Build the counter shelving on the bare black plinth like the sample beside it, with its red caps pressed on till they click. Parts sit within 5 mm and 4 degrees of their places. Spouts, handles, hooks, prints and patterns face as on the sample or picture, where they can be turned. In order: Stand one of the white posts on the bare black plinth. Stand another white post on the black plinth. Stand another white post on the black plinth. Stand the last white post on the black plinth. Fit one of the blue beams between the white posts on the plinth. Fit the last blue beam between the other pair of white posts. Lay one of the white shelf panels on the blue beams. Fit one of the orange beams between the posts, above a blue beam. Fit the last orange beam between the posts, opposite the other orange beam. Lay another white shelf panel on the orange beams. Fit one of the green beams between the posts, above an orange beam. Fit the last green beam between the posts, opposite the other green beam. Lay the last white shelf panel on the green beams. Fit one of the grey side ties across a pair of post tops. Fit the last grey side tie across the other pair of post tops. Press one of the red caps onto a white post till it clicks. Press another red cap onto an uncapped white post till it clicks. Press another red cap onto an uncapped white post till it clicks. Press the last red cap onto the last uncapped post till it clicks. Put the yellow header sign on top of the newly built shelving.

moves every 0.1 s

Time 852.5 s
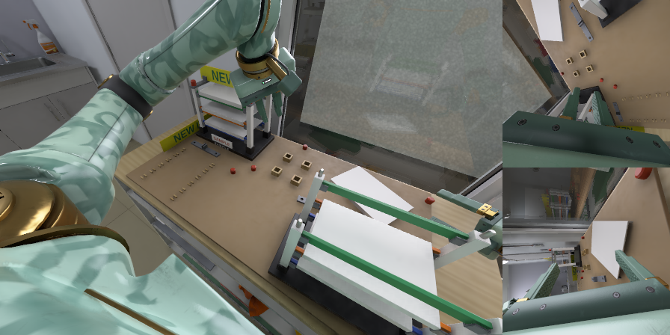C545 R624605322460524588530595488103e604592214 L510555351525591533408533477024e435541341 E534545

R490516512500501520500 L475497512
R493514508500501515500 L483498508
R496513505499500508500 L491499503
R497513504499500503500
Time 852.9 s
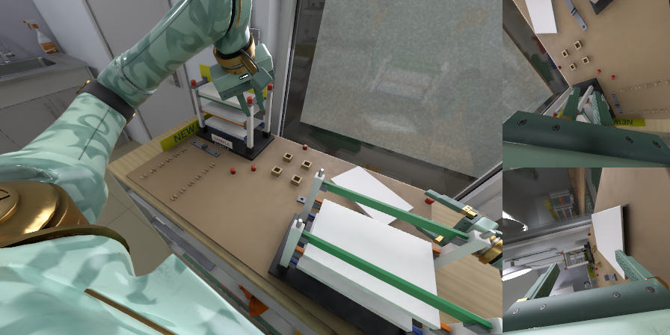C545 R620611326456514588507599487103e600593221 L502554354524591535407532480024e428542339 E534545

R498513503
R499510502
R500505500
hold
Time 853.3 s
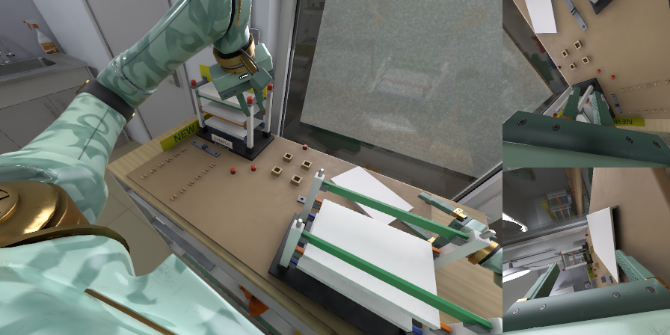C545 R620616327456514588506599487103e599593224 L502554354524591535407532480024e428541339 E534545

hold
hold
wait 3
R499503502
R497506504
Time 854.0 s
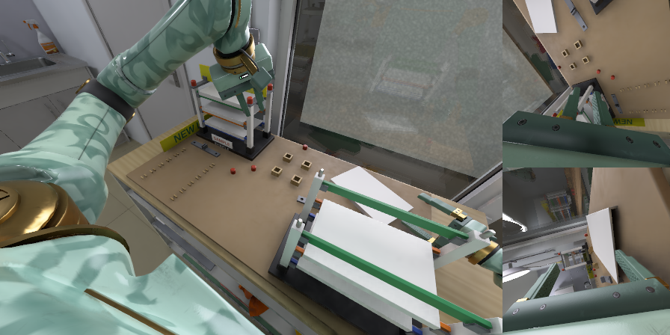C545 R620617327456515588506599487103e599593224 L502554354524591535407532480024e428541339 E534545

R496506505
R496505506
R497502507
R496500507
